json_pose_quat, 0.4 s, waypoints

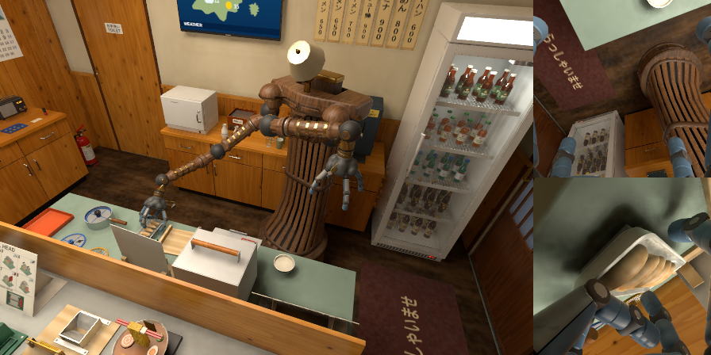R 983 -381 25, 62 29 -72, 66 31 69, 0, tips 0 35 121, 78 0 179, 0 48 179, -48 0 179. L 484 519 544, -1 0 -100, 77 -64 0, 195, tips 0 110 179, 110 0 179, 0 -110 179, -110 0 179. Base. Camera 1413 938 1319, -60 -53 -60, -68 73 3
{"right": {"position": [0.983, -0.381, 0.025], "rotation": [0.198, 0.498, 0.784, 0.314], "gripper": 0.000, "thumb": [0.000, 0.035, 0.121], "index": [0.078, 0.000, 0.179], "middle": [0.000, 0.048, 0.179], "ring": [-0.048, 0.000, 0.179]}, "left": {"position": [0.484, 0.519, 0.544], "rotation": [0.000, -0.906, -0.424, 0.003], "gripper": 0.195, "thumb": [0.000, 0.110, 0.179], "index": [0.110, 0.000, 0.179], "middle": [0.000, -0.110, 0.179], "ring": [-0.110, 0.000, 0.179]}, "base": [0.000, 0.000, 0.000]}

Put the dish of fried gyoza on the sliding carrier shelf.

{"right": {"position": [0.984, -0.381, 0.021], "rotation": [0.199, 0.498, 0.783, 0.315], "thumb": [0.000, 0.033, 0.128]}, "left": {"position": [0.485, 0.519, 0.543], "rotation": [0.000, -0.906, -0.424, 0.004]}}
